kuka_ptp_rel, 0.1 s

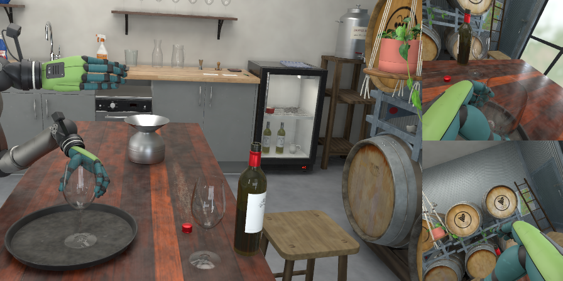R joints 44 20 -31 134 8 -75 93, 530 -26 1268, 55 77 -32, 82 -43 39, 96, tips 15 -12 123, 21 106 124, 4 106 125, -13 107 122, -28 104 102. L joints 3 14 -15 125 40 -66 44, 450 25 958, -2 -79 -61, -100 3 -1, 79, tips 17 1 125, 21 -93 125, 4 -93 126, -12 -87 122, -27 -90 109. Camera 805 -998 1425, -2 96 -29, 100 4 6

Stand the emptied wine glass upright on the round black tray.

L: GRIP(79.6)
L: SET_thumb({thumb_x 0.1, thumb_y 2.4, thumb_z 0.0})
L: SET_index({index_x 0.0, index_y -2.1, index_z 0.0})
L: SET_middle({middle_x 0.2, middle_y -2.0, middle_z 0.0})
L: SET_ring({ring_x 0.0, ring_y -2.0, ring_z 0.0})
L: SET_little({little_x -0.1, little_y -1.1, little_z 0.0})
